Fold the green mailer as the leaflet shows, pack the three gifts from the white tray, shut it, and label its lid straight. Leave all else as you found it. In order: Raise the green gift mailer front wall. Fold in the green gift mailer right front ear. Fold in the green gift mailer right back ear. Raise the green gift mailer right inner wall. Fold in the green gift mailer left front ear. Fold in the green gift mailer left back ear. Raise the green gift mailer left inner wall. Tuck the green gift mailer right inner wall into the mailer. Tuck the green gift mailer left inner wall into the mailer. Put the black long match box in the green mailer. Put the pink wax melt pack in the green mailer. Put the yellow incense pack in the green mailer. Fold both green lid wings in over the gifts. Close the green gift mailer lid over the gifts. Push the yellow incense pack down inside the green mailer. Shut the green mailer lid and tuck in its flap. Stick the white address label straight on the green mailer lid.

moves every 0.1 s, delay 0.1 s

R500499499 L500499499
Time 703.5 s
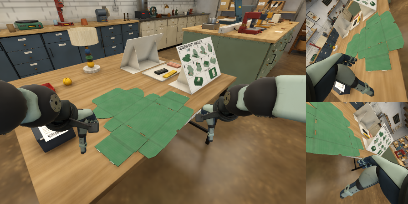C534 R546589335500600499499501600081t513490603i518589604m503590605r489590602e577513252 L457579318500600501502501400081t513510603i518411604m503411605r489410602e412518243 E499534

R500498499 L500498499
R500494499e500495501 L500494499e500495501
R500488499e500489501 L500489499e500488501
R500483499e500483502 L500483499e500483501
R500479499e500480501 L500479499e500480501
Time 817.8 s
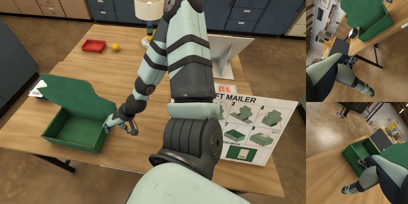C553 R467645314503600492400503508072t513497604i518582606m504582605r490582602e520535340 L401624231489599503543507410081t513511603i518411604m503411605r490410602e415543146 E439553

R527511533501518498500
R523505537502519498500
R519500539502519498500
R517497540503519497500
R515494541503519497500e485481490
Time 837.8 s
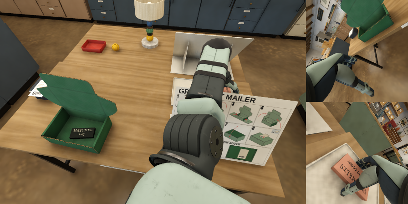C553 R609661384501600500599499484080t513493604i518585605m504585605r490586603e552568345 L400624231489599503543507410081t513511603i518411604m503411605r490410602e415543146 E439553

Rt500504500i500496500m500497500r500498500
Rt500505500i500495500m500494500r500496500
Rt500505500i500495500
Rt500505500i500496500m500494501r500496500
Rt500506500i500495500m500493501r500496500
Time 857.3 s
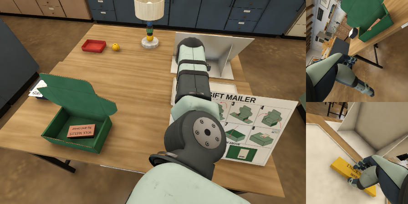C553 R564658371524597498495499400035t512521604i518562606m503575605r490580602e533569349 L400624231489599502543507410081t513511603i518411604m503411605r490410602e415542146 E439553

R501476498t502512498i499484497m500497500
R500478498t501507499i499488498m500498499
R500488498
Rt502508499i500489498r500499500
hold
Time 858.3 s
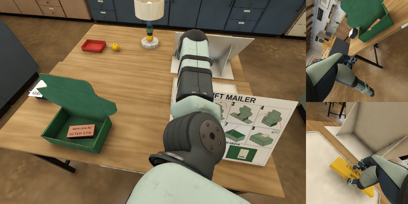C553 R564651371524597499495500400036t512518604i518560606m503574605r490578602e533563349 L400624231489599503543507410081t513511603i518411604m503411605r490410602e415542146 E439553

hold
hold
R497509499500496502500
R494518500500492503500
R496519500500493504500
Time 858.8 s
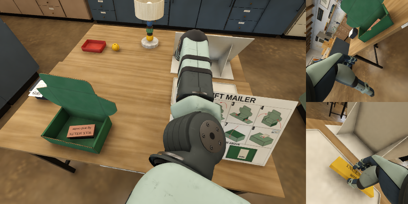C553 R562655371522598500501500400036t512518604i518560606m503574605r490578602e533565349 L400624231489599503543507410081t513511603i518411604m503411605r490410602e415542146 E439553

R498516500500496504500t502512497i499489497r500499500
R500513499500498503500t502510498i499490498
R501510499t502507498i499493498
R500509499501500502500t501503500i500498500
Rt500501500i500501501r500501500
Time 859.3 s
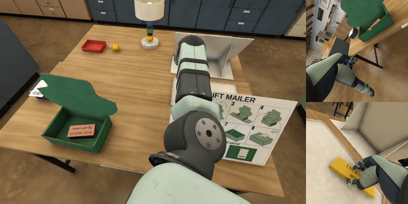C553 R562659372519598500504499400038t512516604i519559605m503574605r490577602e533568350 L401624232489599503543507410081t513511603i518411604m503411605r490410602e415543147 E439553

Rt500501500i500503501m500501500r500502500
R501508501m500502500
Rt500501500i499504501m500502500r500502500
Rt500499500i499507501m500504500r500504500
Rt500493500i499513501m500506500r500507500
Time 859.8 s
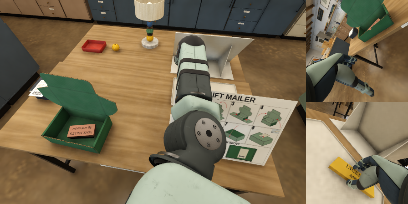C553 R562659372518598500504499400041t512515605i519559605m503576605r490581602e533568350 L400624232489599503543507410081t513511603i518411604m503411605r490410602e415543147 E439553

Rt501487500i499521500m500509501r500509500
Rt501489500i498524499
Rt500494500i499510499m500503500r498505500
Ri500499500m500499500r497505500
Ri500494501m500498500
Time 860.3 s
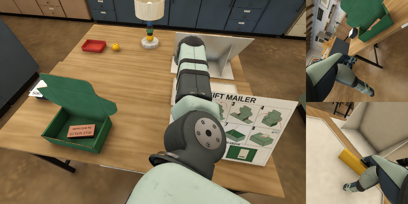C553 R561660372517599499504498400068t512503605i517582605m503584605r492587602e533569349 L400624231489599503543507410081t513511603i518411604m503411605r490410602e415542146 E439553

Rm500497500r497505500
Rr498502500
Ri500499500m500497500r498500500
Rm500497500
Rm500497500r499496501
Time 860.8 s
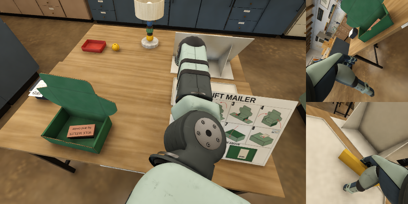C553 R562661371517599500504499400063t512503605i517576606m503581605r488595601e534569349 L400624231489599503543507410081t513511603i518411604m503411605r490410602e415542146 E439553

Rm500497500r500495501
Rm500496500r500494502
hold
Rr501493502
hold
Rm500497501r501493502
Rr501493502
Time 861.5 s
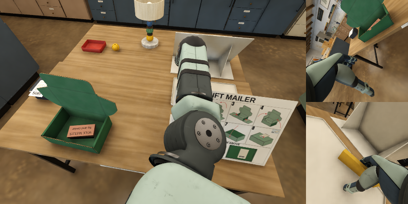C553 R562661371517599500505499400062t512503605i517576606m504578605r489592601e534569349 L400624231489599503543507410081t513511603i518411604m503411605r490410602e415542146 E439553

R501503501501500503500r501492502
R501505501501500505500i500499500m500497500r501495502
R501505501501500504500t501504500i500496500m499495500r501498501
R501505502m499495501
Ri500496500m499494501
Rt500504500i500496500
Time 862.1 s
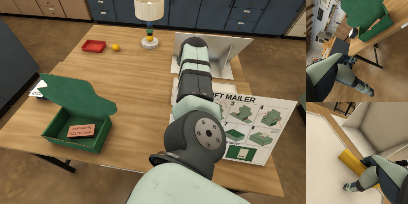C553 R562661371512599499504499400058t512505605i517572606m504577604r489592602e535569350 L400624231489599503543507410081t513511603i518411604m503411605r490410602e415543147 E439553

Rt500504500i500496500
Ri500496500
Rt500504500i500495500
Rt500504500i500495500
Rt500504500i500495500m499499501
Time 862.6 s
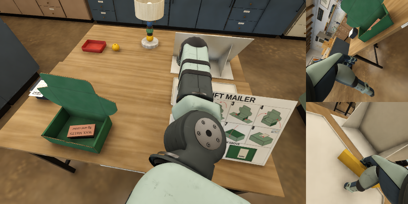C553 R562661371512599499505499400052t513507605i517566606m504577605r489592602e535569350 L400624231489599503543507410081t513511603i518411604m503411605r490410602e415543147 E439553

Rt500504500i500494500
Rt500504500i500494500
Ri500494500m499499501
Rt500504500i500494500
Ri500494500m499499501
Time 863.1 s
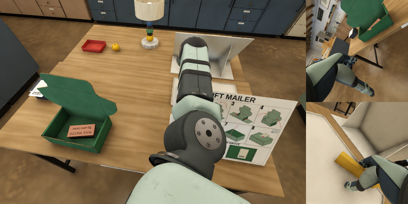C553 R562661371512599500505499400047t513508605i517557606m504578604r489592601e535569350 L400624231489599503543507410081t513511603i518411604m503411605r490410602e415543147 E439553

Rt500504500i500494500
Rt500504500i500493500
Ri500493500
Rt500504500i500493499
Rt500504500i500492499
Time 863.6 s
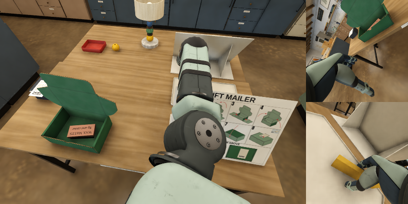C553 R562661371512599500505499400040t513511605i517549606m504578604r489592601e535569350 L400624231489599503543507410081t513511603i518411604m503411605r490410602e415543147 E439553

Rt500504500
hold
hold
Rr500497501
Rt500504500
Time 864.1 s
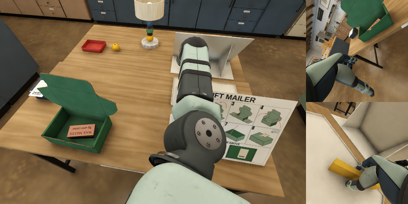C553 R562661371512599500505499400036t513512605i517542605m504578604r489593601e535569350 L400624231489599503543507410081t513511603i518411604m503411605r490410602e415543147 E439553

hold
Rt500503500i500498500
Rt501512498i500493497m499495500r501495501
Rt501521496i499489495m499492501r501494502
Rt502523495i499490495m499491501
Rt502522494i499491495m500489500r500494502
R500500502t503520495i499488494
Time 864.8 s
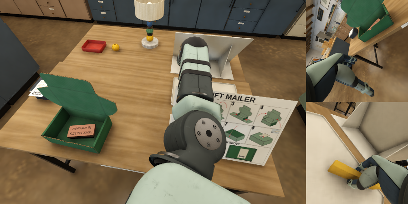C553 R562661371512599499504499400026t512519604i517538604m504576604r489591602e535569350 L400624232489599503543507410081t513511603i518411604m503411605r490410602e415543147 E439553

R500496503i498484491
R501490502i498482490m499495500
R501483499t503518495m499496500r500498500
R500477498i497484491m500497500
R500476498r501499500
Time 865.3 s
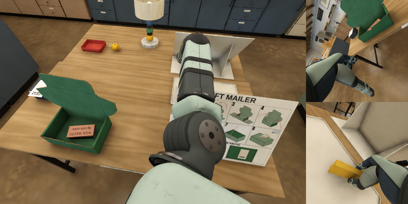C553 R562656371512599500505500400019t511520604i518539604m503565604r489587603e536566348 L400624231489599502543507410081t513511603i518411604m503411605r490410602e415542146 E439553

R501483498
hold
hold
hold
R498480498500499500500t506518495r500499500
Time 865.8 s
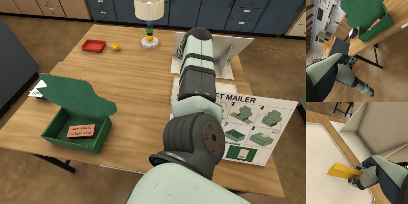C553 R562651371512599501505500400019t510520604i518539604m504564604r490586603e536562348 L400624231489599502543507410081t513511603i518411604m503411605r490410602e415542146 E439553

R494462496500497500500
R483463492500490500500
R474477487499484500500e488466492
R469487486499481500500
R468493486499481499500
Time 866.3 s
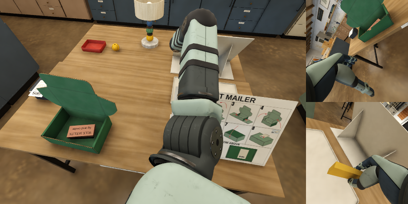C553 R552637367512599502525499403019t511520604i518539604m504564604r490585603e532545344 L400624231489599503543507410081t513511603i518411604m503411605r490410602e415543146 E439553

R468497486499481500500
R468499486499481500500
R467499485499480500500t507518495i497483491r500499500
R467499485499480500500
R468499483500481500500
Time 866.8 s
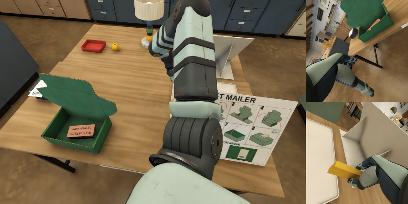C553 R536637361511599505555498416019t512520604i518539605m504564604r490585603e526539342 L400624231489599502543507410081t513511603i518411604m503411605r490410602e415542146 E439553

R469499482500481499500
R469498481500481499500
R469498479499481499500
R468497477499481500500
R469497476500480499500
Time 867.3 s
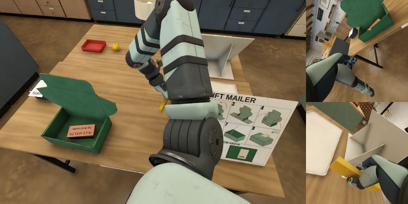C553 R517636350510599508583496444019t514520604i518539605m504564604r490584603e512534338 L401624231489599502543507410081t513511603i518411604m503411605r490410602e415542146 E439553

R470497475500481499500
R470496474500481499500
R470496473500481499500t502519495r500499500
R469496472500480499500
R470495471501481499500
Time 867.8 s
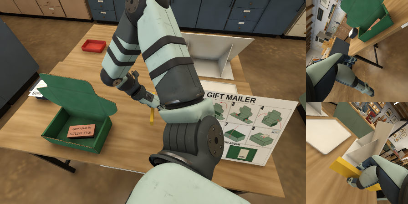C553 R501635337509599512597494477019t513520604i518539605m504564604r490584603e496530330 L401624231489599503543507410081t513511603i518411604m503411605r490410602e415542146 E439553

R470494469501481499500
R470495470501481499500
R470495472501481499500
R470495474501481499500
R470496477501481499500
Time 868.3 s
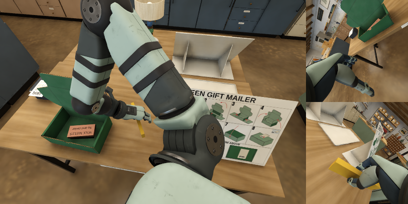C553 R485632322506598517599491512019t513520604i518539605m504564604r490583603e479528315 L401624231489599503543507410081t513511603i518411604m503411605r490410602e416542146 E439553

R468496481501481499500
R467496484502481498500
R467496487502481498500
R466496490502480499500
R465496494503480500500
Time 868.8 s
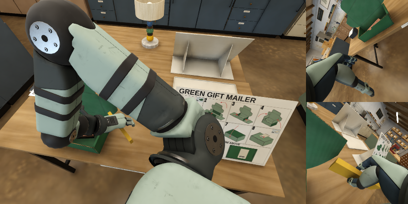C553 R466630314502598522588488546019t513520604i518539605m504564604r490583603e468528296 L401624231489599503543507410081t513511603i518411604m503411605r490410602e416542146 E439553

R465496498503481499500
R464497501504481499500
R464497504504481500500e490511482
R463497508504481500500e490513491
R462498512504481500500e491512490
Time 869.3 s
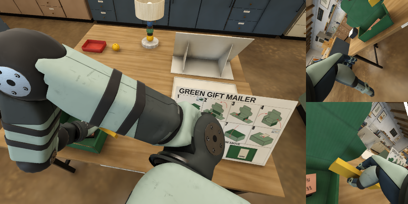C553 R446629315495596528566483573019t513520604i518539604m504564604r490583603e462532284 L401624231489599503543507410081t513511603i518411604m503411605r490410602e416542147 E439553

R462498514504481500500t504518495i497482490e492511490
R462499514504481501500e492513497
R462501514505481501500e492515499
R462504515505481501500e491517498
R463509515506481501500e490521503
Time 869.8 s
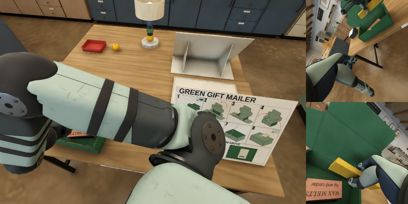C553 R424630322485594532538476589019t513520604i518539604m504564604r490583603e458539281 L401624231489599503543507410081t513511603i518411604m503411605r490410602e416542146 E439553

R465514514507482501500e488526503
R473527511508486500500e485539502
R482537507508491500500e485548500
R492538503507495500500e488548497
R499531500505498500500e492540496
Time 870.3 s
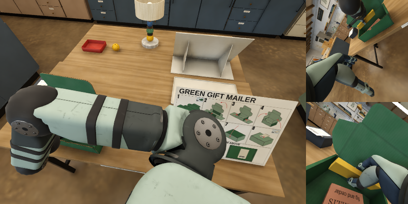C553 R411644327478589539518464592019t513520604i518539604m504564604r490583603e452558281 L401624231489599503543507410081t513511603i518411604m503411605r490410602e416542146 E439553

R502522499504500500500e496530498
R502515500503500500500t503514497i498486493e498522499
R503508499t501505499i499495498e499512499
R503502497t500499500i500501500e499506499
R503499495m500501500r500501500e500501500
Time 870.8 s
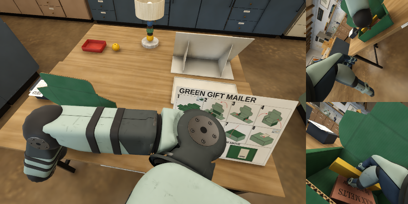C553 R412651326478587543517460590021t513518605i518539605m504564604r490583603e450568281 L401624231489599503543507410081t513511603i518411604m503411605r490410602e416542146 E439553

R504500494m500502500r500502500e500501499
R504499493t500501500i500502501r500502500e500501499
R504498492t501499500i500505502m500504500r500503500e500501500
R504498492t500495500i501511501m500507501r500503500e500501500
R505499493t500491500i500515501m500510501r500503499
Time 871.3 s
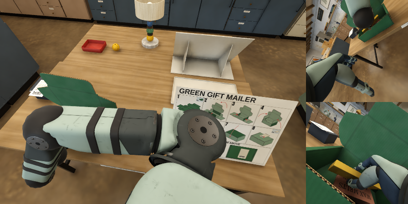C553 R413651322478588543517460590029t513515605i518543606m504569604r490587603e450567281 L401624231489599503543507410081t513511603i518411604m503411605r490410602e416542146 E439553

R503499495t500489500i500518500m500512501r500502499
R502499498t500491500i500519500m500509500r500502499
Ri500516500
Ri500512500m500501500
Rm500498500
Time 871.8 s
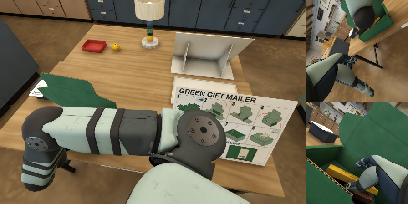C553 R413651321478588543517460590059t513503605i518569606m504581605r490590602e450567280 L401624231489599503543507410081t513511603i518411604m503411605r490410602e416542147 E439553

Ri500503499
R502500501m500497500
R503500502m500497500
Rm500497500
Rm500497500
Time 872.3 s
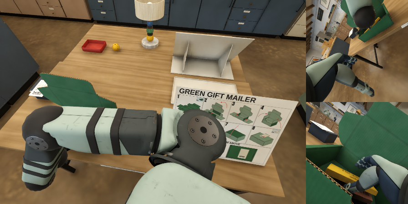C553 R414651321478588543517460590059t513502605i518572605m504577605r490590602e450567280 L401624231489599503543507410081t513511603i518411604m503411605r490410602e416542147 E439553

Rm500497500
Rm500497500
Rm500497500
hold
Rt500496500i500504500m500503500
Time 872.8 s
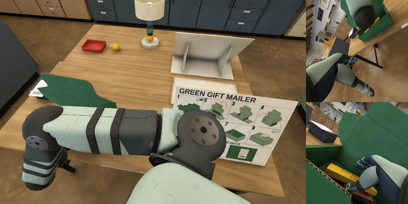C553 R414651321478588543517460590057t513502605i518572605m504572605r490590602e450567280 L401624231489599503543507410081t513511603i518411604m503411605r490410602e416542147 E439553

R502499500t500493500i500507500m500507500
R502499499t500490499i500510500m500510500
R502499498t500491499i500508501m500511500
R502500498t500494499i500509500m500511500
Ri500506499
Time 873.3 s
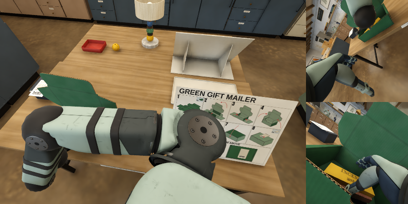C553 R414651321478588543517460590081t513491604i518584606m504584605r490590602e450567280 L401624231489599503543507410081t513511603i518411604m503411605r490410602e416542146 E439553

R502497500
R503482503497499498500
R504465507494497497500
R505457507492493496500
R506459503491489494500
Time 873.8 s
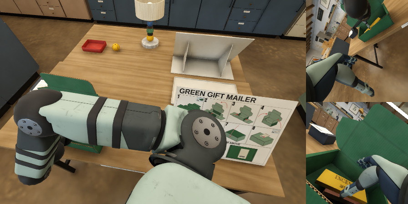C553 R415639322479591536511466593081t513490603i518589604m504590605r490590602e454552286 L401624231489599503543507410081t513511603i518411604m503411605r490410602e416542147 E439553

R506465499491485493500
R507473496493483494500
R508480496495483495500
R509486496496483496500
R511490497497483496500e519481519
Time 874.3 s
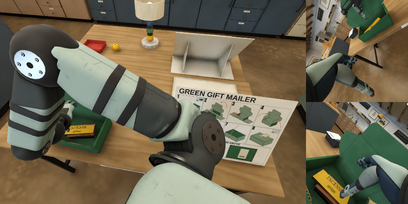C553 R418626320481596519479477595081t513490603i518589604m504590605r490590602e465531295 L401624231489599503543507410081t513511603i518411604m503411605r490410602e416542146 E439553

R512492497498482496500e520484520
R512494497498482497500
R512495497499482497500
R512496497499482497500
R513497497499482497500
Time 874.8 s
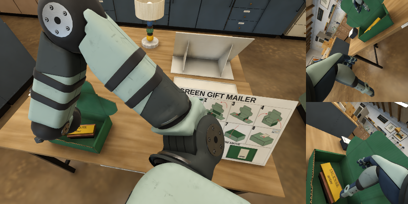C553 R424623318482598510448482583081t513490603i518589604m504590605r490590602e476523305 L401624231489599503543507410081t513511603i518411604m503411605r490410602e416542146 E439553

R513497497500482497500
R513497497500482498500
R513498497500482498500
R513499497500482498500
R513499496500481498500
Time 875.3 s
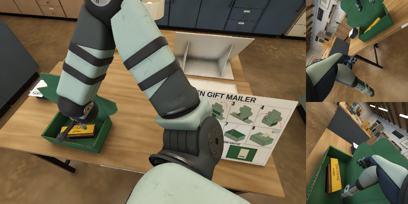C553 R430622316484599505422484561081t513490603i518589604m504590605r490590602e490521318 L401624231489599503543507410081t513511603i518411604m503411605r490410602e416542146 E439553

R513499496501481498500
R513498496501481498500
R513499496501481497500
R513499496501481498500
R513499496501482498500e534517524
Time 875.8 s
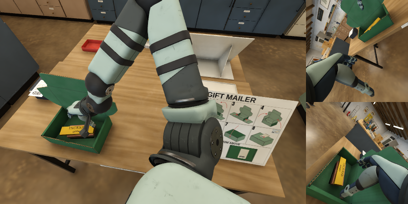C553 R435621314486599501407487534081t513490603i518589604m504590605r490590602e505525329 L401624231489599503543507410081t513511603i518411604m503411605r490410602e416542146 E439553

R513499496501482498500
R512498496502481498500
R513499496502481499500
R512499496501482499500
R508499497501488499500
